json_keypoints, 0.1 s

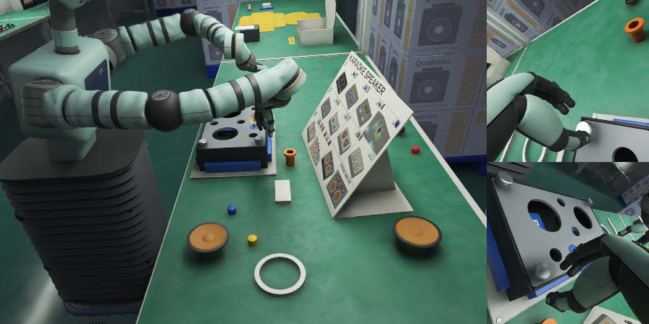R 618 -135 123, 0 0 -100, -44 90 0, 33, tips 12 16 105, 18 62 105, 4 62 105. L 620 144 122, 0 0 -100, -72 -70 0, 35, tips 12 -16 104, 18 -63 105, 4 -63 106. Base. Camera 606 -1044 612, -6 84 -54, 100 1 -9
{"right": {"points": [618.1, -135.1, 242.6, 629.3, -158.4, 122.5, 606.2, -111.0, 122.8], "thumb": [12.5, 16.3, 104.6], "index": [18.3, 61.5, 105.0], "middle": [3.7, 61.8, 104.8]}, "left": {"points": [619.3, 144.0, 242.2, 600.0, 124.7, 122.2, 639.3, 163.0, 122.2], "thumb": [12.2, -15.5, 104.5], "index": [17.6, -63.3, 105.3], "middle": [3.8, -62.7, 105.8]}, "base": [0.0, 0.0, 0.000]}

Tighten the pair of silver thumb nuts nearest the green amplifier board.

{"right": {"points": [619.4, -134.9, 241.7, 630.5, -158.5, 121.6, 607.2, -110.7, 121.8], "thumb": [12.6, 15.9, 104.6], "index": [18.2, 60.8, 105.0], "middle": [3.8, 61.7, 104.8]}, "left": {"points": [620.7, 144.2, 241.2, 601.2, 124.7, 121.2, 640.7, 163.1, 121.1], "thumb": [12.2, -15.3, 104.5], "index": [17.6, -63.4, 105.3], "middle": [3.9, -63.0, 105.7]}, "base": [-12.2, 25.6, -0.040]}
